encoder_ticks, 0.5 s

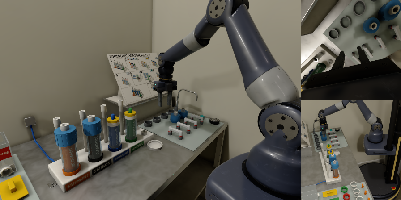R joints -2 43 72 0 65 8, 576 19 138, 0 0 -100, -11 -99 0, 42. Torso joints 453. Base. Camera -82 498 418, 82 -49 -31, -51 -86 1
2026,2534,2871,2051,2789,2139,42,453,0,0,2048

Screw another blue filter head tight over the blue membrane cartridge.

2142,2632,2786,2048,2775,1763,42,453,0,0,2048
